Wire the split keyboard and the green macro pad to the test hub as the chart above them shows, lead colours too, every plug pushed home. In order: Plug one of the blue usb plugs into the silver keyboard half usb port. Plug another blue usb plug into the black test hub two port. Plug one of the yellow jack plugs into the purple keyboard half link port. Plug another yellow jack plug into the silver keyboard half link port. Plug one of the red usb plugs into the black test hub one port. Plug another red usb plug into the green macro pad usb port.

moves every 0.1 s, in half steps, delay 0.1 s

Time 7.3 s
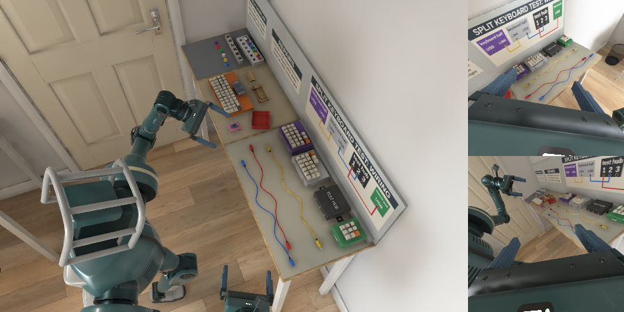C558 R500774327502532595598519492110e464818250 L481776447584551480460533414110e401814467

hold
B496502505
B487506519
B475512537
B465517552
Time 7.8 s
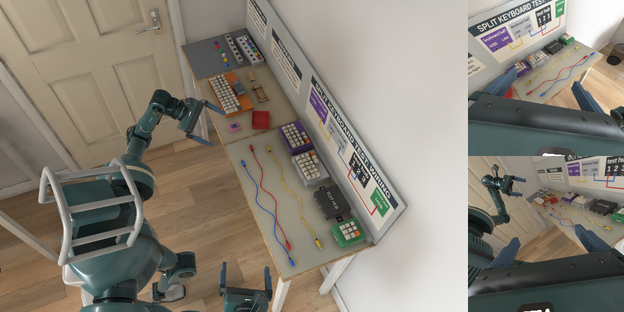C558 R496775334497532595598519497110e464818256 L471776453585551485465533412110e389814470

B458520562
B455520565
B456519563
B462517555
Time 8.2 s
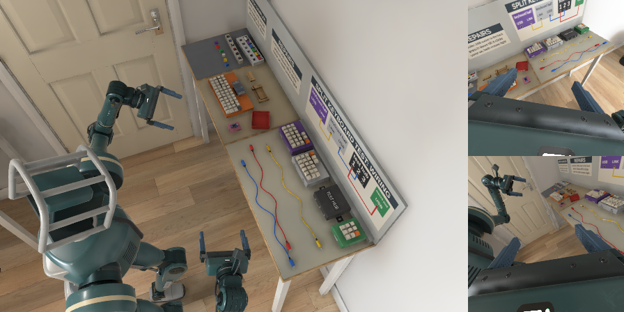C558 R476774360479533592597519515110e460818277 L429776472586550501482533407110e347814473

B472513542
B484507524
hold
hold
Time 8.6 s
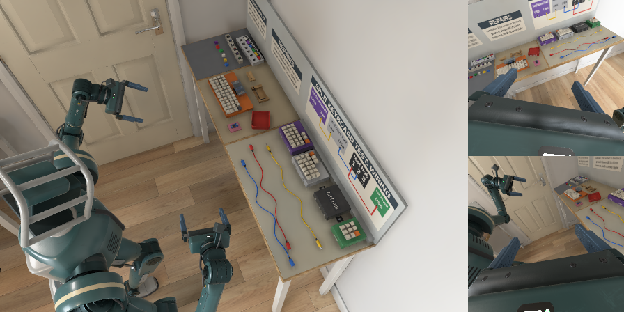C558 R465774370472533590595518523110e457818286 L409776478586550508490533406110e327814471

hold
hold
hold
hold
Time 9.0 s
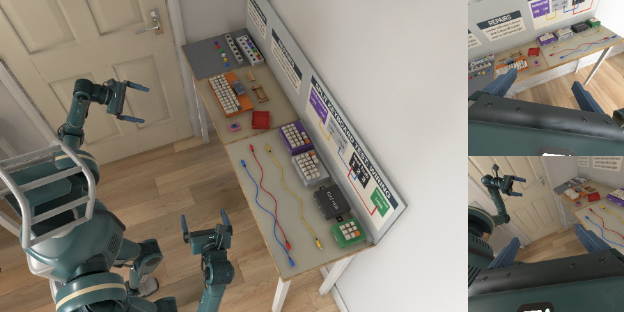C558 R467774370472532590596519523110e457818285 L411776477586551508489533406110e328814472

hold
E493504
E471515
E441531
E417543
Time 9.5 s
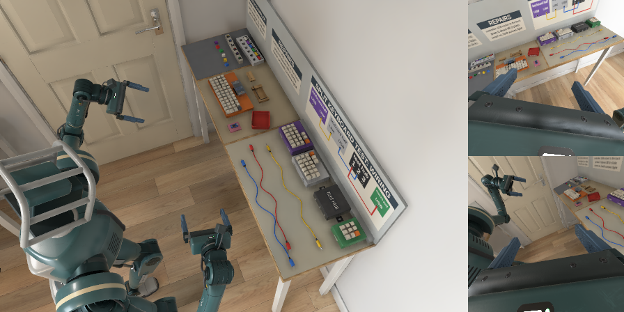C558 R466774370472532590596519523110e457818285 L411776478586551508489533406110e328814472

E411546
E428538
hold
hold
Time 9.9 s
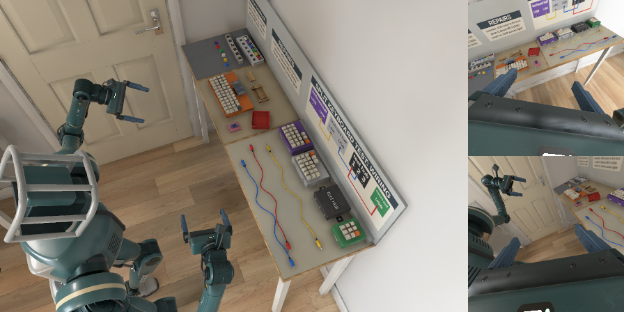C558 R466774370472532590596519523110e457818285 L411776478586551508489533406110e328814472

hold
hold
hold
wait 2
Le492496499
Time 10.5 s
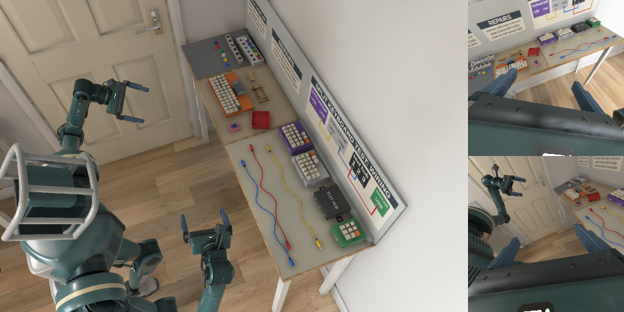C558 R466774370472532590596519523110e457818285 L411776478586551508489533406110e328814472

Le475486497
Le463478496
Le459474495
Le462474494
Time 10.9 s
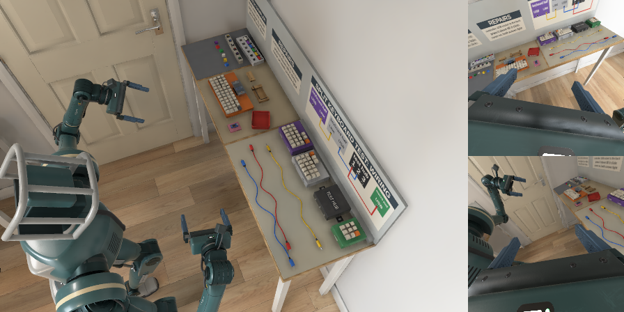C558 R466775370472532590596519523110e457818285 L411776478586551508489533406110e321810471

Le464474493
Le464474493
Le466472493
Le469472492
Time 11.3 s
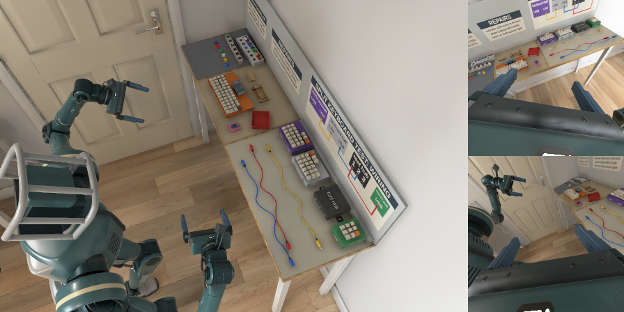C558 R466775370472532590595519523110e457818285 L411776477586551508489533406110e314804469

Re500494489 Le473476492
Re502476460
Re503460437
Re503448431
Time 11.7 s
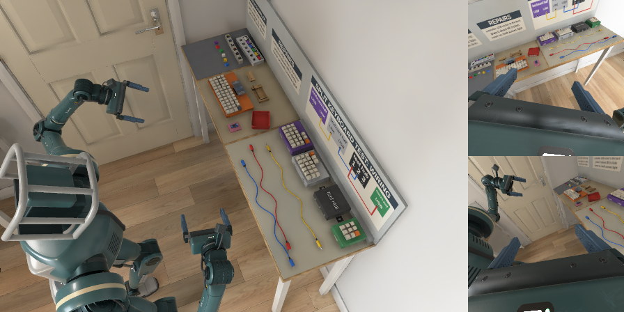C558 R466775370472533590596519523110e457814278 L411776477586551508489533406110e311801468

Re501444432
Re500442440
Re497442447
Re496442454
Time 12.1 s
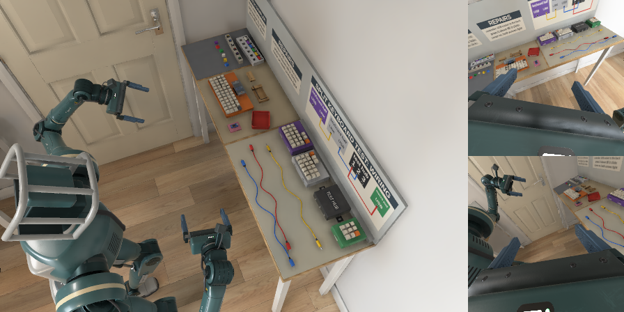C558 R466775370472533590596519523110e457802265 L411776477586551508489533406110e311801469

Re494444459
Re494446466
R500498500e494446470
Re495448474
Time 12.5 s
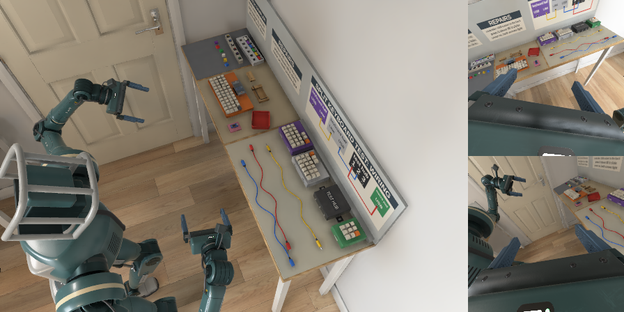C558 R466775370472533590596519523110e456790257 L411776477586551508489533406110e311801468

Re493452478
Re494456483
Re493458484
Re492460486
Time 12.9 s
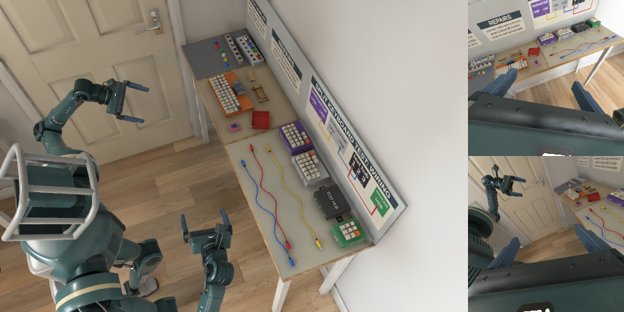C558 R466775370472533590596519523110e455780254 L411776477586551508489533406110e311801469

Re494460489
Re492462488
R500500500e492462493 Le499502502
R503492508506502502460e498474499 L508496501496502494460
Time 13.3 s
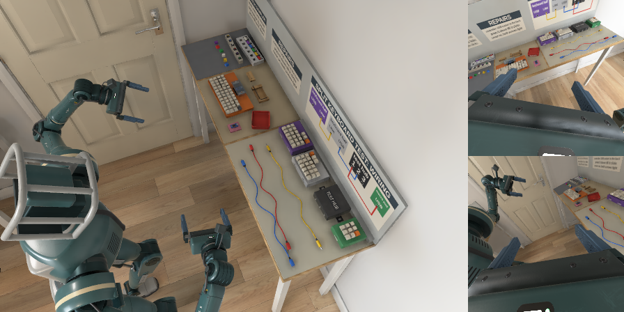C558 R466775370472533590595519523110e453772252 L411776477586551508489533406110e310801468

R513476522512504507460e509494510 L525488503491504486460e513510505
R521462540523504513460 L546478503484508475460
R532448557532506517460 L563470503477512465460
R540438564537510521460 L569466505472512461460
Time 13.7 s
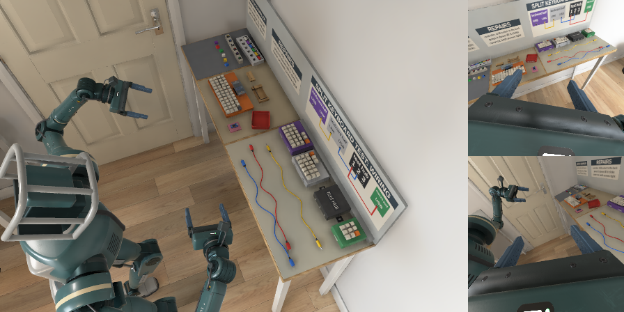C558 R470769376472520594595522523085e457773257 L418772478592539500489526404082e314803470

R548432565539512521460 L571460506469512458460
R554432561540514524464 L568458507468512455466
R559436557540516524500 L567458509468510455500
R565442553539520526500 L567458511467508457500
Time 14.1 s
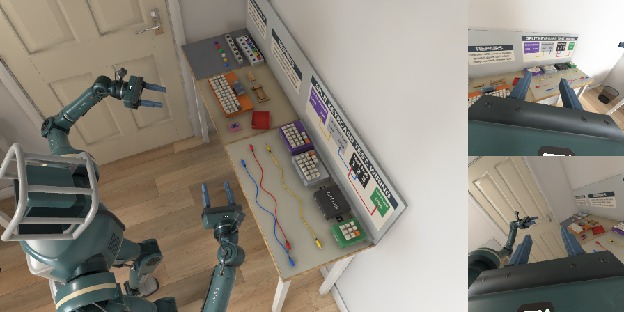C558 R480754390481488597592531522049e465782270 L432764479599508486485507401046e319803473

R572448547537522525500 L566460512465508459500
R577456538535524526500 L564462516464506460500
R583466534532528527500 L565464521461504462500
R587478529530530529500 L567468521461502463500
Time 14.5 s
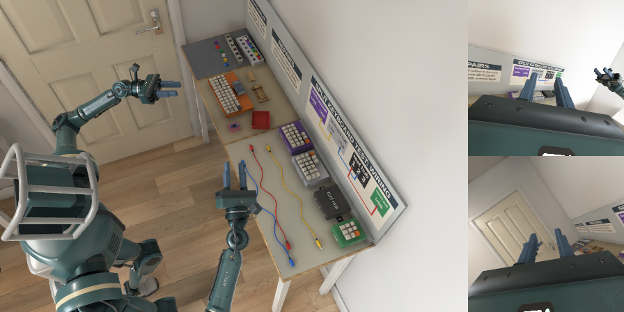C558 R496744399501461592589543517036e468794285 L446756482595475483479487403035e332807477

R592490523526532527500 L571474521458502465500
R595504515520536527500 L578482519457500466500
R596516511516538530500 L583488517456498470500
R594528506512538530500 L588498517453496478500
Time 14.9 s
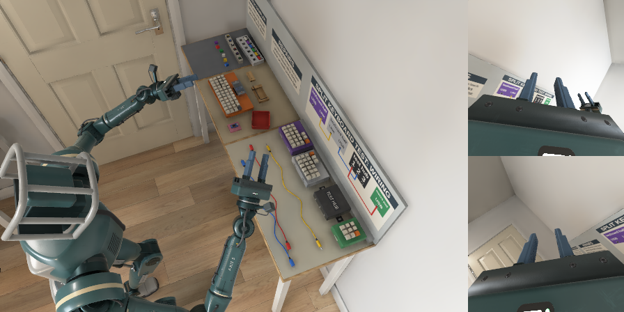C558 R515743404532450580581559505036e466806302 L462751487586449494472463411035e357821473

R590538500508540529500 L595512515449492482500
R586546494503540527500 L602524509450490490500
R583556489500540528500e475528565 L602536503452488497500
R577562484496540528500e474524561 L598548495455488504500
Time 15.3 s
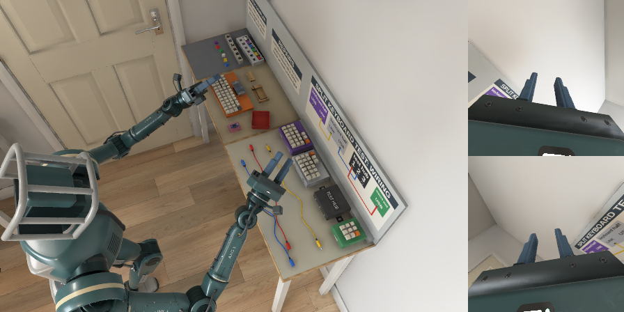C558 R535751403563456564565574486036e462813316 L482754490579442519472437427035e380827462

R567566481493540529500e478516552 L595558487460488510500e578502453
R561570474489540528500e482508540 L591564479464486516500
R555574470487538529500e487504534 L588572472468486522500
R545578466484536530500 L577578467472486528500
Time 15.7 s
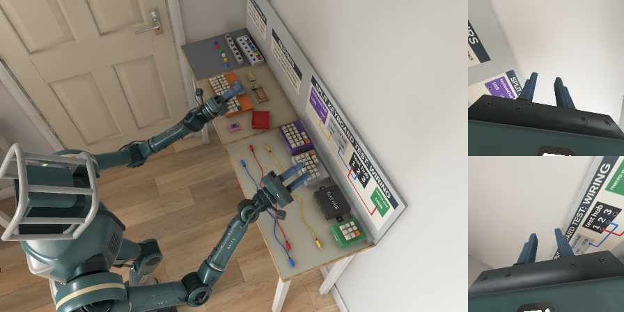C558 R549766399586476544541584466036e458815325 L503767487581458542484417446035e395826453

R538578463482536530500 L570584463474484533500
R530576460480534529500 L561588457477484538500
R523576457478534528500 L552594454481484544500
R515576454478532530500 L539594455486484548500
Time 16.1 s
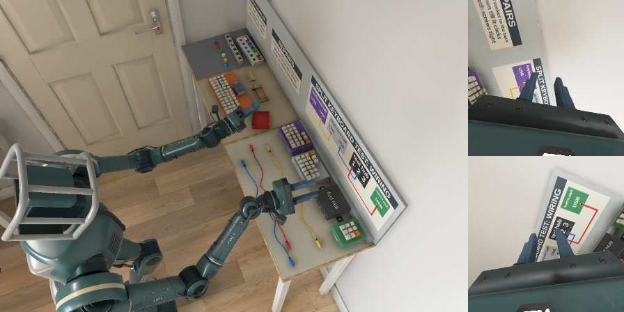C558 R557783391597501522512584447036e457815329 L517785479582488556512408462035e405823445

R509576454477530532500 L526590454490484550500
R502574449475528531500 L513586456493484551500
R494572448474528533500 L499582459495484552500
R488572448474526533500 L487576467500484551500
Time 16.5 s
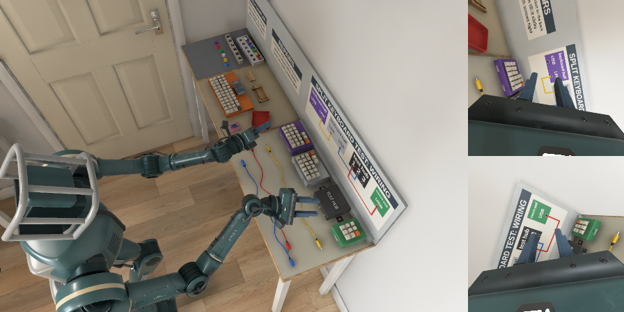C558 R558799380597525498480572433036e457814331 L522804469573521565549417471035e412820437

R483570449474526533500 L478570472501484552500
R477570448474524535500 L469566475501486552500
R470566450474522535500 L461560479504486551500
R464564448473522537500 L454556485504484551500
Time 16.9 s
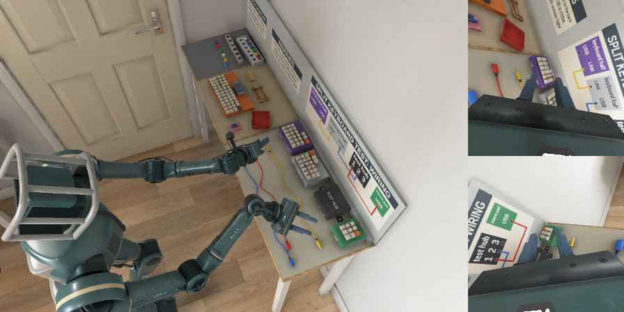C558 R554814369586545475452550428036e456813333 L516819463553544573579442478035e417817431

R460562448475520537500 L449550487506484552500
R458558452477520538500e492498514 L444544489506484552500
R454556457477518538500e491498518 L442538490505484549500
R456548464478514534500 L446530494504484545500
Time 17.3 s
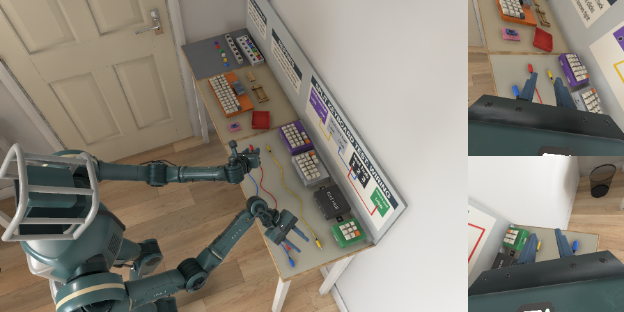C558 R545827359566559454432520430036e455813336 L505830460525556579596477486035e419815426

R462536470483512528500 L455522495503486536500
R475524482490508520500 L470512495501490524500
R490508492 L486506497500496511500
R499502497
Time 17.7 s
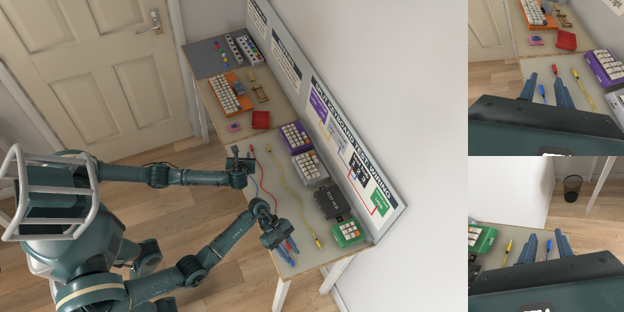C558 R538834353551564443425500434036e455812336 L497834459505557582600500494035e421813424

R500500500
hold
hold
hold
R504514501500500500497 L503514503
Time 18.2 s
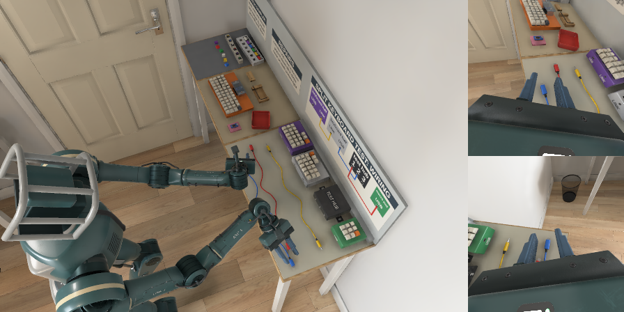C558 R538834353551564443425500434036e455813336 L497834459505557582600500494035e421814424

R507530503 L507530505
R509546505 L507548505
R507554505498500499500 L507556505
R504552501 L503552503
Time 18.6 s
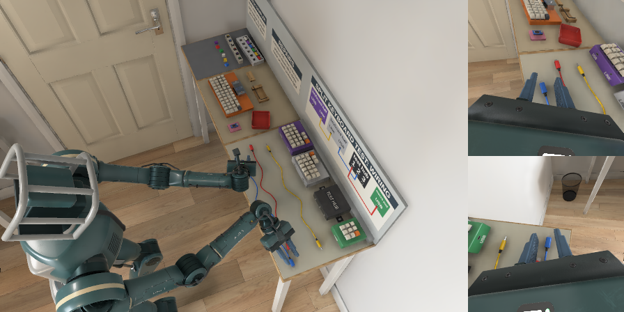C558 R540843354551564442425500434033e454812338 L498843460505557582600500494035e421814423

R502542501 L502542501
R499530502 L501530498
R499522502 L501520498
R500512500 L500510500
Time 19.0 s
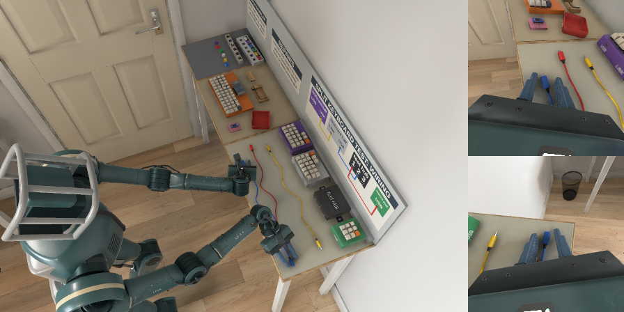C558 R540850354551564442425500434033e454812338 L499849460505557582600500494035e421814421

hold
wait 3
R503502499
hold
hold
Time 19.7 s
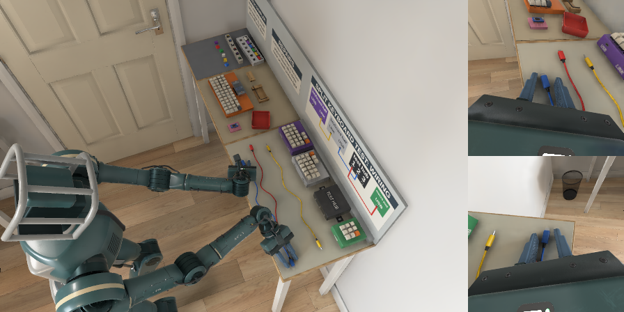C558 R540850354551564442425500434033e454812338 L499849460505557582600499494035e421814421

hold
R503504499
R503508499
R503512499
R503502499 L502502501500500500500
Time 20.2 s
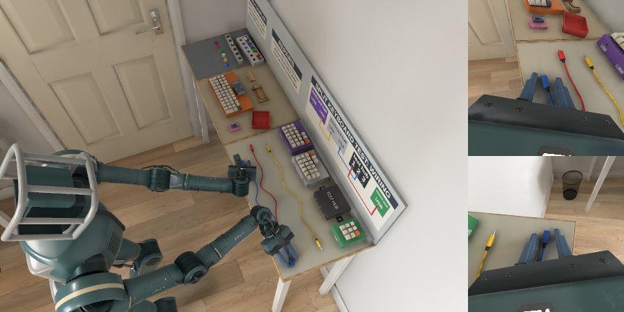C558 R540850354551563442425500434033e454811339 L499849460505557582600499494035e421814421

hold
hold
hold
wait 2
R501502498500500500468 L500502500500500500465
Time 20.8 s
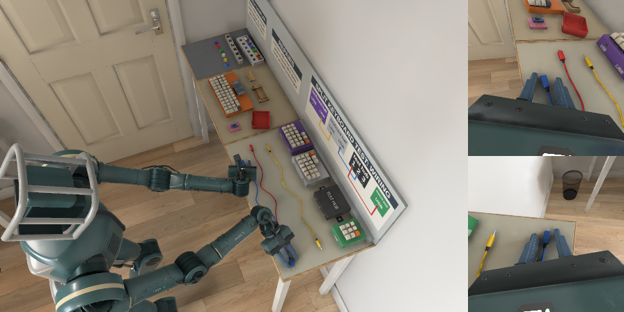C558 R540850354551564442425500434033e454811339 L499849460505557582600499494035e421814421

hold
hold
hold
hold
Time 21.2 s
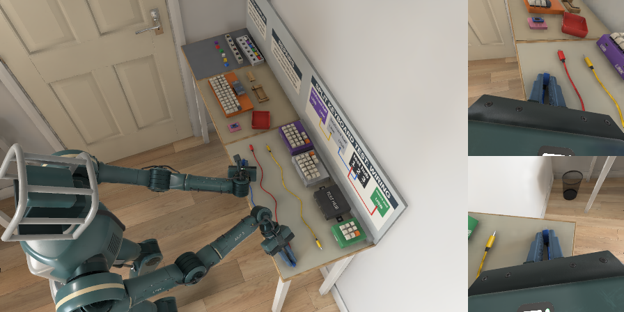C558 R540850354551564442425500434012e454812338 L499849460505557582600499494012e421814421

hold
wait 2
R500482500 L501482503
R500458500 L501460503
R500434500 L500438500
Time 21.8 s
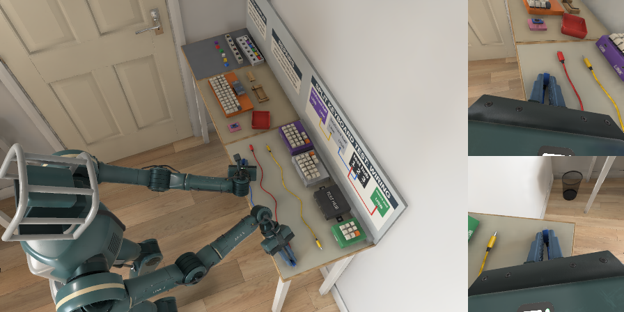C558 R540846354551564442425500434012e454812338 L499846460505557582600499494012e421814422

R499424504500496500500 L501428496500502500500
R498422512500486500500 L504424489500512500500
R494428521500474500500 L508426479500524500500
R490442526500466500500 L511440470500532500500
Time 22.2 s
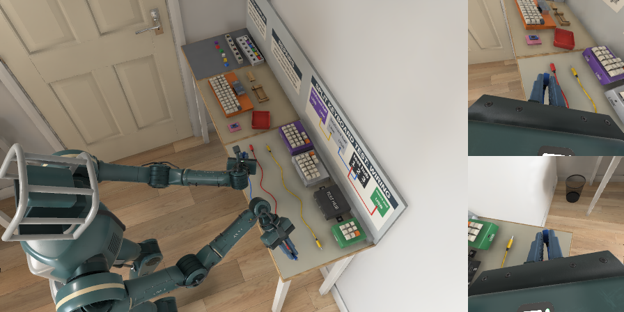C558 R540830357556564448432500426012e455813335 L500830458513557581599499485012e420814426

R489456530500462500500 L515456467502536501500
R490468531498460499500 L516468465502538501500
R490472532498460499500 L514474465500538500500
R487476534500462500500 L514478465500536500500
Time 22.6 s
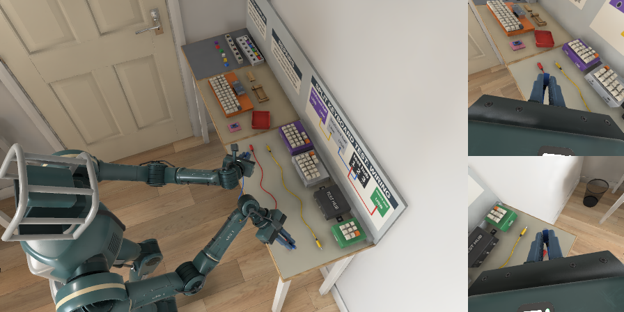C558 R537822363569564466457500410012e453819331 L503822451534557575591499459012e416818429

R487480534500462500500 L514480463500538500500
R487482534500460500500 L514482463500538500500
R487482534500460500500 L514480463500538500500
R486480531500462500500 L512482462500536500500
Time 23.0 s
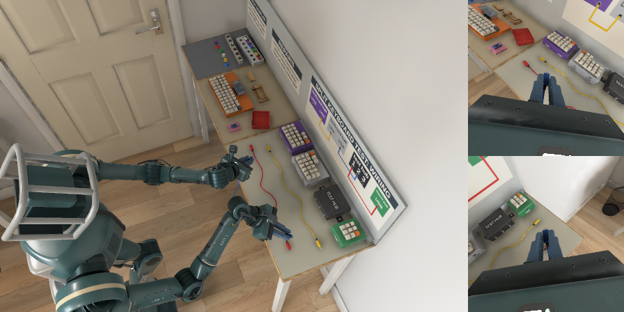C558 R534818370576564488484500401012e452822327 L506818443554556563576500435012e414821432

R485480533502462501500 L512482462500538500500
R485480533502462501500 L512482462500538500500
R485480533500462500500 L511480461500538500500
R483482532500462500500e499504491 L511480461499536502500
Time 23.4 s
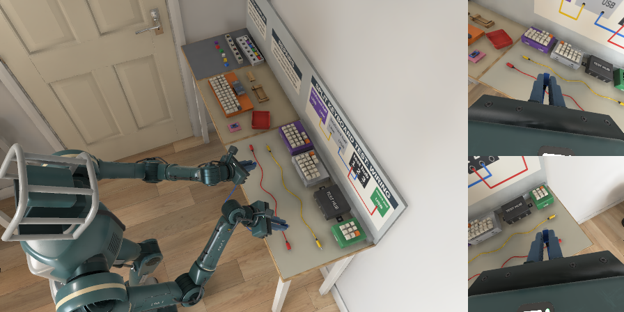C558 R531814377576564509512500401012e452823324 L508814434569556546555500417012e411822435

R484482530500464500500 L510482463497534501500
R486484525500470500500 L507486471498528499500
R491488518500478500500e510496485 L506490479500520500500
R496494511500488500500e508496486 L502494488500512500500
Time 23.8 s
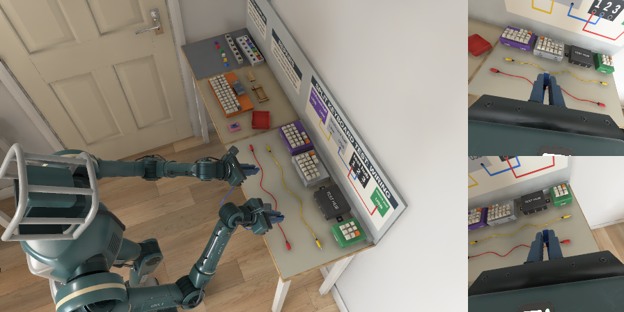C558 R528811383572564526534500406012e453823322 L510811428576557530537500407012e411821438

R499498504 L501498496
hold
hold
hold
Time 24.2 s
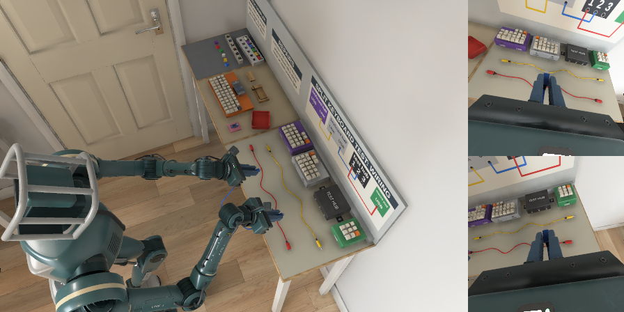C558 R528810383572564527536500407012e454823321 L510810427577557529535500406012e411821438

hold
B504500500
B517498500
B532497500
B543496500
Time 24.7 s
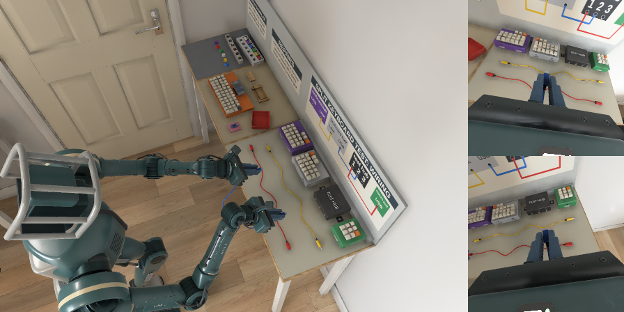C558 R534810385572564527536500407012e460823323 L516810429577557529535500406012e417821440

B543496500
B534497500
B517499500
hold
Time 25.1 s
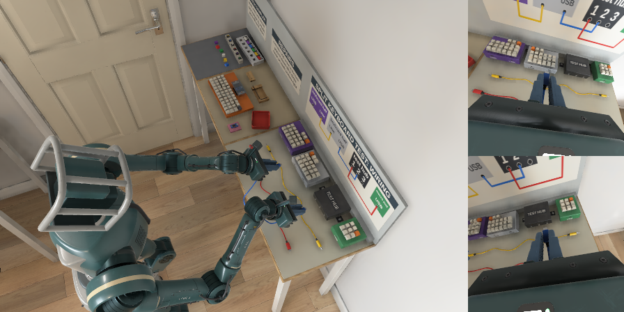C558 R549811389572564527535500407012e474823327 L531811433577557529535500406012e431821444

hold
hold
hold
hold
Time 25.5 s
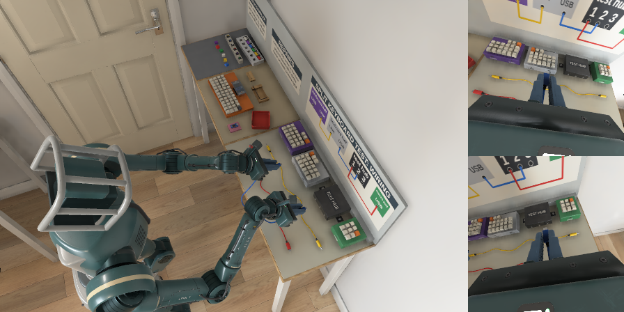C558 R548810389572564527536500407012e473823327 L529810433577557529535500406012e430821443

hold
hold
hold
hold
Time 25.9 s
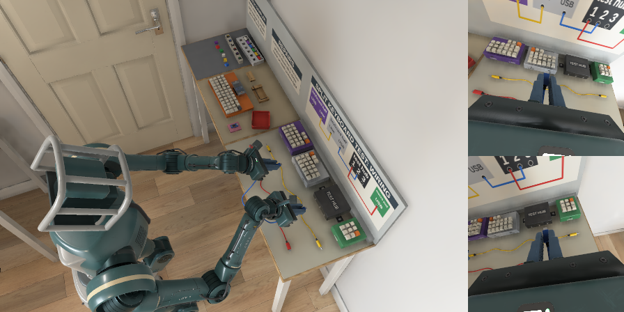C558 R548810389572564527535500407012e473823327 L529810433577557529535500406012e430821443

hold
hold
R502502501 L503502499
R510516508 L513516501
R521534517 L528534500
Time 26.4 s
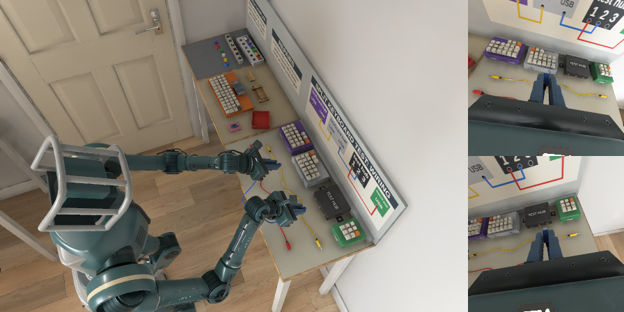C558 R548811389572564527535500407012e473823327 L530811433577557529535500406012e431821443

R536558529 L545556500
R547576535 L559572501
R551582541 L564580501
R549578540 L562578500
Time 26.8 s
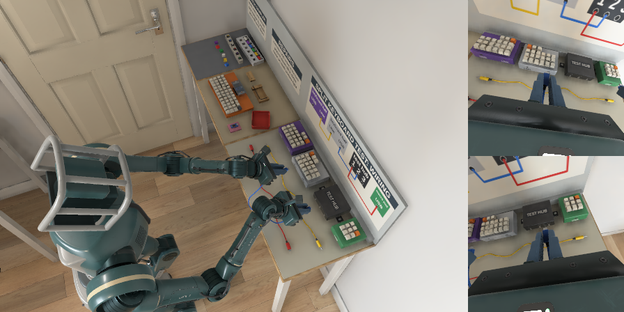C558 R556824395572564527535500406012e473822330 L540823433577557529535500407012e433821439

R539560532 L548562499
R526538521 L532540500
R513518511 L515518499
hold
